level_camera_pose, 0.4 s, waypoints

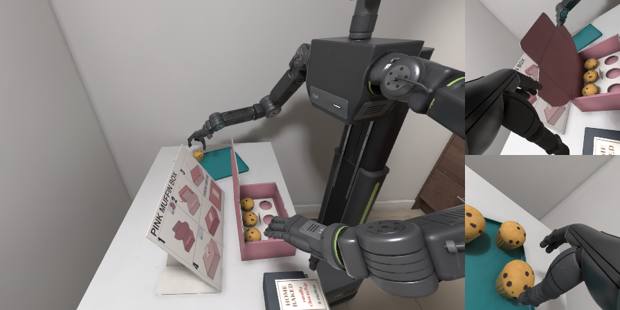R -217 571 997, -15 98 9, -95 -17 25, 70, tips 13 -2 105, 20 81 105, 6 81 105, -8 34 55, -18 33 50. L 109 396 268, -17 97 20, 62 26 -74, 81, tips 13 10 103, 18 -89 104, 3 -90 105, -11 -90 102, -24 -88 86. Base. Camera 661, -2 54 84, 100 4 0
R446643499485598509405483525070t500500500i500500500m500500500r500500500l500500500 L527599317483597520562526426081t500500500i500500500m500500500r500500500l500500500 B500500500

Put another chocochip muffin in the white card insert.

R446655499485598510405483524071 Lr501500500
